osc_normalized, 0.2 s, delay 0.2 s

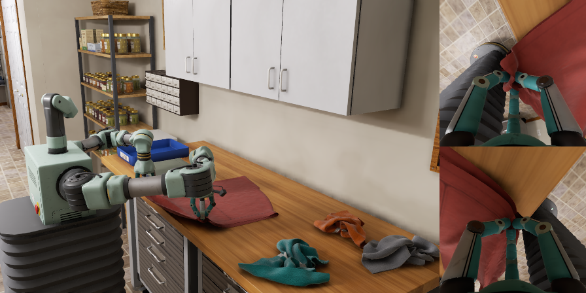R 490 -205 61, 1 0 -100, -100 0 -1, 4, tips 0 -13 143, 7 3 143, -10 2 144. L 412 163 57, 0 0 -100, 100 1 0, 6, tips 0 9 145, 8 -7 145, -13 -4 144. Base. Camera -254 -1470 765, 52 81 -28, 84 -54 1

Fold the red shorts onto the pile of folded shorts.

[-0.115, -0.008, -0.003, 0.000, 0.000, 0.000, 0.72, 0.000, 0.000, 0.000, 0.000, 0.000, 0.000, 0.000, 0.000, 0.000, -0.122, -0.014, -0.002, 0.000, 0.000, 0.000, 0.66, 0.000, 0.000, 0.000, 0.000, 0.000, 0.000, 0.000, 0.000, 0.000, 0.000, 0.000, 0.000]
